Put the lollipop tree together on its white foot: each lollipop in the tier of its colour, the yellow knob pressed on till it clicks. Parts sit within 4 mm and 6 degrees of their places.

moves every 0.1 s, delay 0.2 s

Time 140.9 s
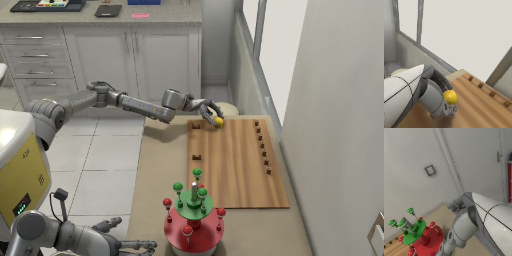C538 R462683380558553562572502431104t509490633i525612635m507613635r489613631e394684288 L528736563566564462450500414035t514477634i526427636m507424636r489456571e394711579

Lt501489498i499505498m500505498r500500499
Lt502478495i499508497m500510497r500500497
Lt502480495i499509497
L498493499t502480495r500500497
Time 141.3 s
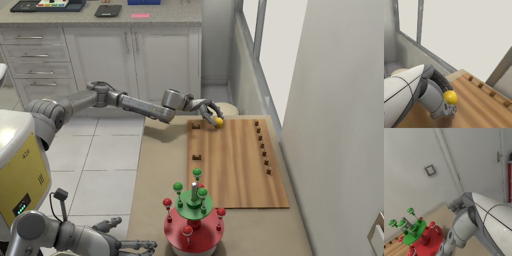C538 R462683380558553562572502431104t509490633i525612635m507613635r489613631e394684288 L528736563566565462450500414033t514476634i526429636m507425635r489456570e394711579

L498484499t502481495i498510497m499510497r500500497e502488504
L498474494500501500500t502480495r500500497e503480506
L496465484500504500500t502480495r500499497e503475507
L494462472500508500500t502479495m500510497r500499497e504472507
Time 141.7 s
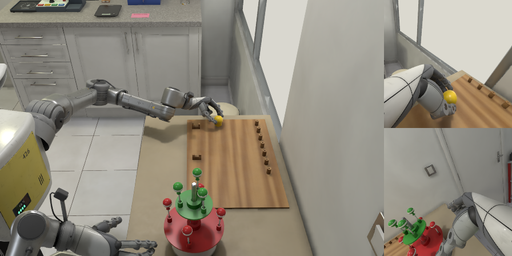C538 R462683380558553562572502431104t509490633i525612635m507613635r489613631e394684288 L527731562566564461449500414032t514475634i525429635m506426635r489456566e394707580

L492465460500511500500t502479495i499511497r500499497e502472507
L491468454500513500500t502478495r500499497e504474505
L490470453500514500500t502476493i499512496m500512496e507475503
L490469452500514500500t502474493i498513497m500513496r500499499e509474502
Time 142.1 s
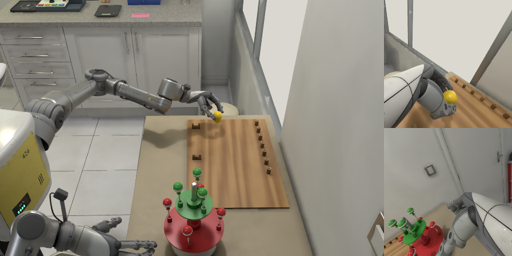C538 R461683380558553562572502431104t509490633i525612635m507613635r489613631e394684288 L524716547560564452438500422032t514475634i526429635m506426635r489455562e395695583

L491469452500514500500t502474493r500499499e511472501
L491469453500514500500t502474493e511473500
L490470453500514500500t502474493i498513496e514473498
L490470453499514500500t502474492e515473498
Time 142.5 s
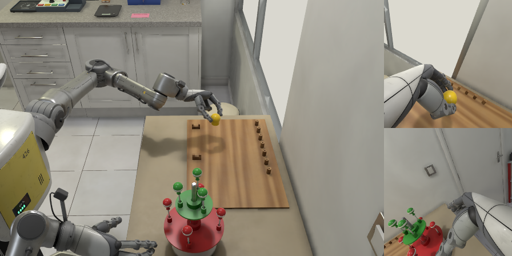C538 R462683380558553562572502431104t509490633i525612635m507613635r489613631e394684288 L520704526549565442423500436031t514475634i526429636m507426635r489454560e399684583

L491469452499514500500t502474492
L491469453500514500500t502474493
L491469453500514500500t502474493
L491469453500514500500t502474493
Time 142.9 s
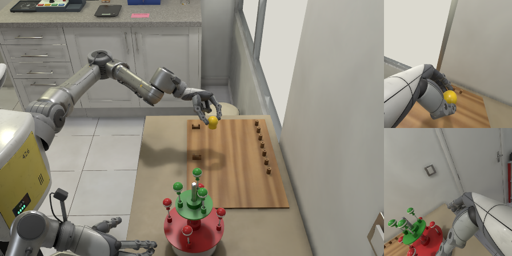C538 R462683380558553562572502431104t509490633i525612635m507613635r489613631e394684288 L516692506537565433412500452031t514475634i526429636m507426635r489454560e405674582

L491469452500513500500t502474493
L491469452500513500500t502474493
L491470452499514500500t502474493
L491469452499514500500t502474493
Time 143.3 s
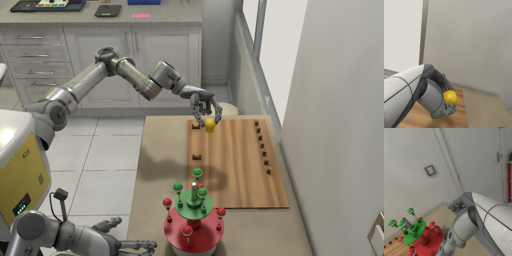C538 R461683380558553562572502431104t509490633i525612635m507613635r489613631e394684288 L512680486523565428405500469031t514475634i526429636m507426635r489454560e417671577

L491469452500514500500t502474493
L491471451500514499500t502474493
L490474450500514499500t502474492
L490479449500513500500t502474492
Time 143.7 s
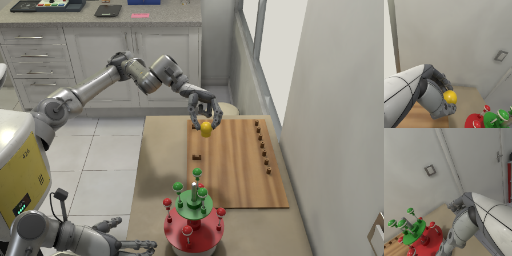C538 R462683380558553562572502431104t509490633i525612635m507613635r489613631e394684288 L508667465508565424401500490031t514475634i526429636m507426635r489454560e433673568

L490483447499513500500t502474493
L490488446499514500500t502474493
L490493445500514500500t502474493
L490496445500513500500t502474493
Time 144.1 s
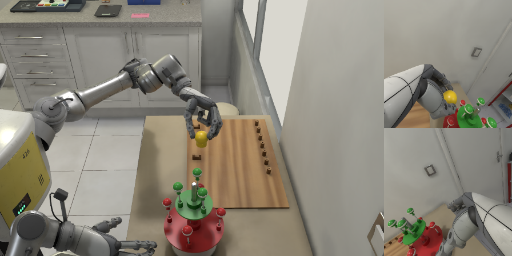C538 R462683380558553562572502431104t509490633i525612635m507613635r489613631e394684288 L504661442492565424400500510031t514475634i526429636m507426635r489454560e449674554

L489498445499513500500t502474493
L491503454499511500500t502474492
L494512470499507499500t502474492
L496516486499503499500t502474493
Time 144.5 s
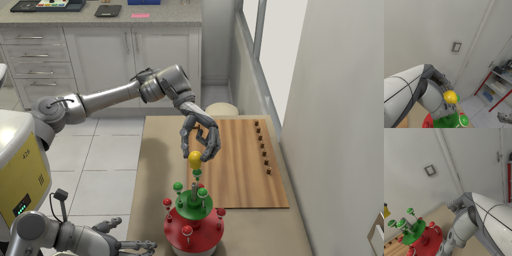C538 R462683379558553562572502431104t509490633i525612635m507613635r489613631e394684288 L500660420478565427404499528031t514475634i526429636m507426635r489454560e461675537

L498513497t502474493e500507499
L498507501t502474493e499503501
Lt502474493
L499500500t502474493
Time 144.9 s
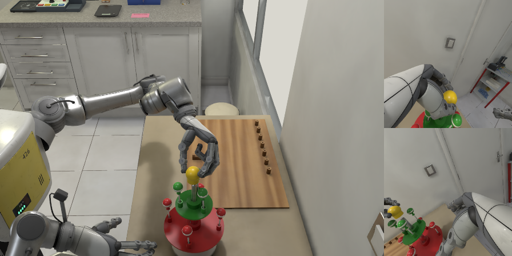C538 R461683380558553562572502431104t509490633i525612635m507613635r489613631e394684288 L499666416476565428405500531031t514475634i526429636m507426635r489454560e462678535

Lt502474493
Lt502474493
Lt502474493
Lt502474493
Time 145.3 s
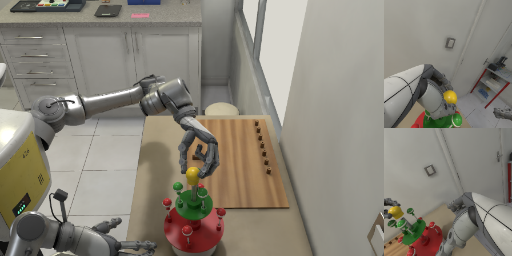C538 R461683380558553562572502431104t509490633i525612635m507613635r489613631e394684288 L499666416476565427405500531031t514475634i526429636m507426635r489454560e462679535

L498499502t502474493
Lt502474493
Lt502474493
L499499501t502474493
Lt502474493
L499500501t502474493
L500504501t502474493
L501507500t502474493
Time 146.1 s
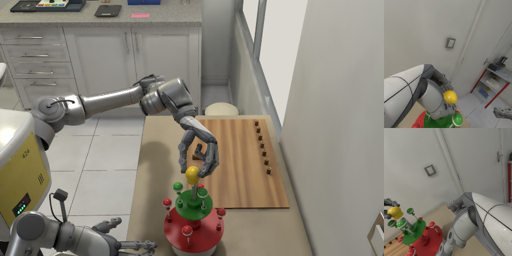C538 R461683380558553562572502431104t509490633i525612635m507613635r489613631e394684288 L499666416476565427405500531031t514475634i526429636m507426635r489454560e462679535

L501508500t502474493
L500507500t502474493
L499507501t502474493
L499507501t502474493m500513495
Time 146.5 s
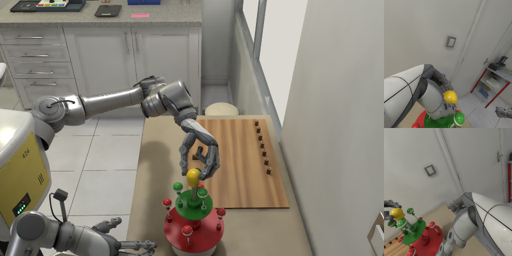C538 R461683380558553562572502431104t509490633i525612635m507613635r489613631e394684288 L499669416476565427405500531031t514475634i526429636m507426635r489454560e462681536

L499505501t502474493
Lt502474493
Lt502474492
Lt502474492i498512496
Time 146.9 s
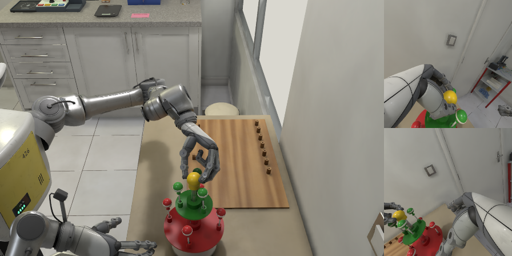C538 R461683380558553562572502431104t509490633i525612635m507613635r489613631e394684288 L500672416476565427405500531031t514475634i526430636m507426635r489454560e461682536

Lt502469490i498515495m499515494
L499502500t504458483i497521492m499520491
L499505500t505457482m499521490
L499508501t505455481i496523491m498523490
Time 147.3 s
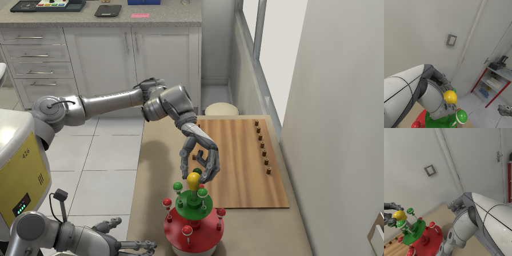C538 R461683380558553562572502431104t509490633i525612635m507613635r489613631e394684288 L500672416477565427405500531031t514475634i526430636m507426635r489454560e461683536

L499511501t505455481
L499515500t505456481
L500518499t505456481i496524491
L501518499t505456481
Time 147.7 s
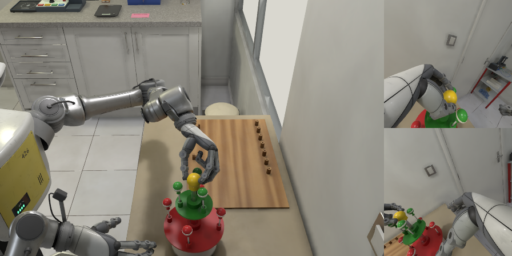C538 R461682380558553562572502431104t509490633i525612635m507613635r489613631e394684288 L499673416477564427405502531030t515474634i527430636m506426635r489454560e461684537

L501516499502500502500t505456481
L501510499t505456481
L501504499t505457482
L500498499t505457481
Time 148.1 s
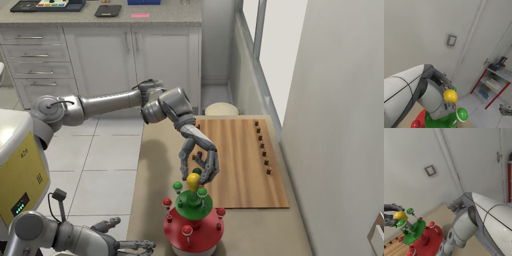C538 R461683380558553562572502431104t509490633i525612635m507613635r489613631e394684288 L499673417477564427405501531029t515473634i529429636m505426635r489454560e461684537

L499493499t505456481
L498493500t505456481i494523491
Lt505456481
Lt505456481
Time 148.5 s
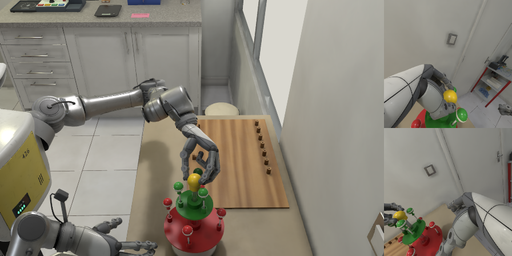C538 R462683380558553562572502431104t509490633i525612635m507613635r489613631e394684288 L500673416476565428405499531029t515474634i528430636m505426635r489454560e461683536

Lt505456481
Lt505456481
Lt505456481
L499500501t505456481
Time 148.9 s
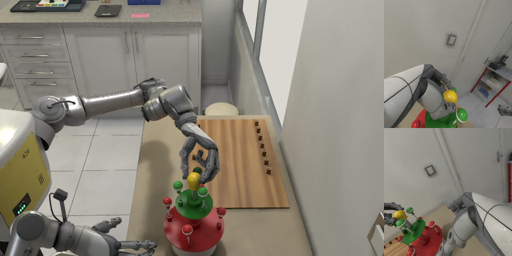C538 R462683380558553562572502431104t509490633i525612635m507613635r489613631e394684288 L499672416476565428405500531030t515474634i528429636m505426635r489454560e461682536

L499503501t505456481
Lt505456481
L499500501t505456481
Lt505456481
Lt505456481
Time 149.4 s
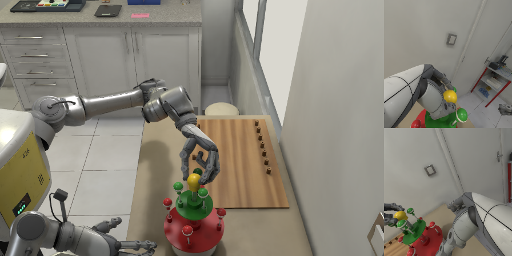C538 R461683380558553562572502431104t509490633i525612635m507613635r489613631e394684288 L500673416476565428405500531030t515474634i527429636m505426635r489454560e461683536

Lt504462485i495520493m501520492
Lt501483496i498509498m501509497
Lt500501500i501500500m499500500
Li501500500m500499500
Li500499500
Lt500499500m500499500
Lt500501500i500498500m500498500
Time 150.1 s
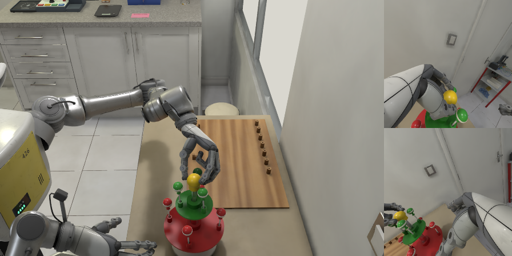C538 R461683380558553562572502431104t509490633i525612635m507613635r489613631e394684288 L500673416476565428405500531035t514477634i528427636m505424636r489454560e461683536

Lt499504499i499493499m500494499r500501502
Lt499507500i499488499m501491500r500501506
Lt499507500i498489500m502490500r500501506
Lr500501506
Lm501498500r500501505
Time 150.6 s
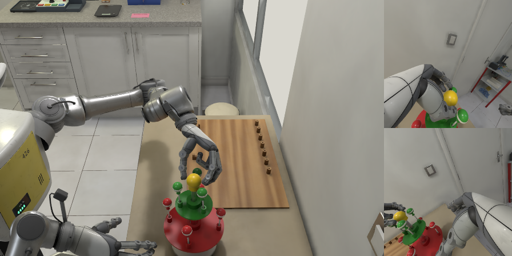C538 R461683380558553562572502431104t509490633i525612635m507613635r489613631e394684288 L500673416476565428405500531051t513483634i527416635m505415635r489455565e461683536

Lm501501500r500501504
hold
Lm500501500
hold
hold
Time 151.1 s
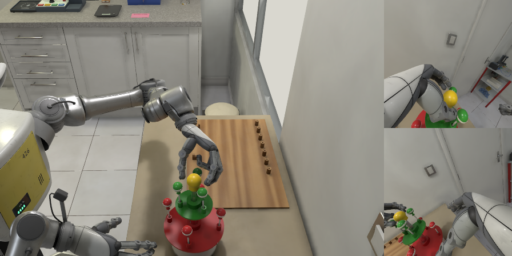C538 R461683380558553562572502431104t509490633i525612635m507613635r489613631e394684288 L500673416476565428405500531055t513485634i526414636m507413635r489456571e461683536

L500492504
L501483510
L503474516
L505467520
L509468529
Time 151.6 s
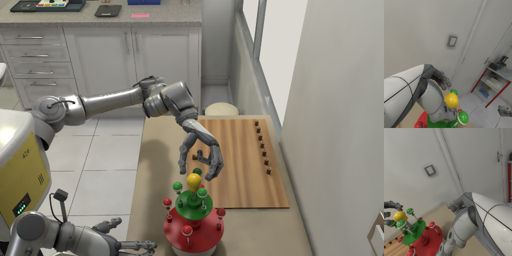C538 R461683380558553562572502431104t509490633i525612635m507613635r489613631e394684288 L501667420476565428405500531055t513485634i526414636m507413635r489456571e460679538

L512472538
L513479545
L513483546
L511488539
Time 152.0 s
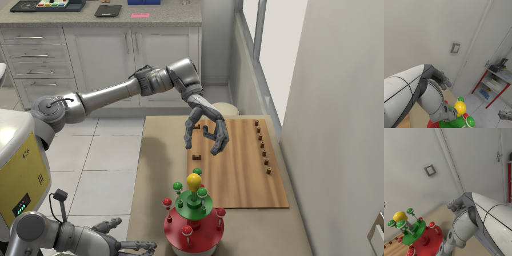C538 R461683380558553562572502431104t509490633i525612635m507613635r489613631e394684288 L506655435476565427405500531055t513485634i526414636m507413635r489456571e456672545

L508491529
L505495516
L501498505
L499499500
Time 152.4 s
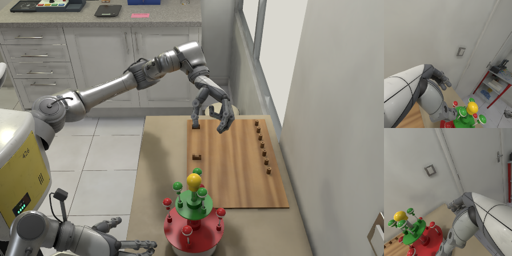C538 R461683380558553562572502431104t509490633i525612635m507613635r489613631e394684288 L510652448476565427405500531055t513485634i526414636m507413635r489456571e452670551

hold
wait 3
L499499499
hold
hold
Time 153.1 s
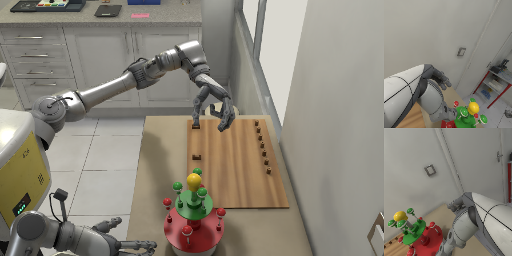C538 R461683380558553562572502431104t509490633i525612635m507613635r489613631e394684288 L510652448476565428405500531055t513485634i526414636m507413635r489456571e452670551

hold
hold
hold
hold
